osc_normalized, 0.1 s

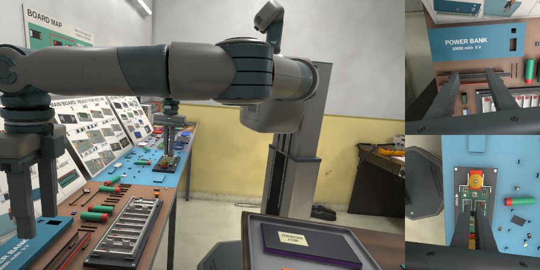R 460 -35 62, 1 -1 -100, 94 -35 1, 9. L 727 484 95, 0 0 -100, -17 -99 0, 50. Base. Camera 533 894 352, -22 -95 -21, -97 21 7

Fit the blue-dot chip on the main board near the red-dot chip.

[-0.004, 0.007, -0.032, 0.004, 0.001, 0.042, 1.00, 0.000, 0.000, 0.000, 0.000, 0.000, 0.000, 0.21, 0.000, 0.000, 0.000]
